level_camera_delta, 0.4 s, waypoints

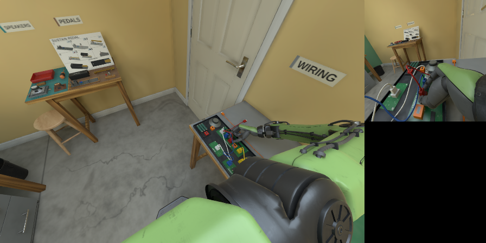R 293 621 364, -63 71 -30, -43 0 90, 8, tips 16 30 124, 16 64 125, 6 42 71, -10 41 63. Base. Head -29 52. Camera 655, 0 78 62, 100 0 0

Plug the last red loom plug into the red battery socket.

R502498500500500500504t499497500i500503500m500501504r500498503 B500500500 E503499
